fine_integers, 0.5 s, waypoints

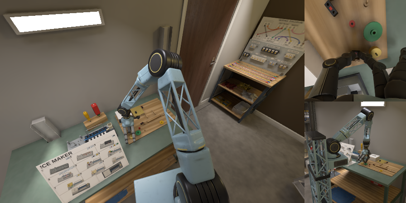R 629 238 43, 0 0 -100, -100 4 0, 4, tips 0 -10 175, 30 125 156, 0 17 181, -30 127 155. Base. Camera 20 184 928, 71 -17 -69, -24 -97 0
62888,23782,4288,21796,-22584,36,422,0,-1018,17514,3034,12501,15633,0,1734,18064,-3034,12700,15480,0,0,0

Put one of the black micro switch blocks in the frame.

62879,24434,9243,21737,-22726,-29,0,0,-169,17042,3034,12510,15623,0,701,17699,-3034,12785,15389,13,0,-2
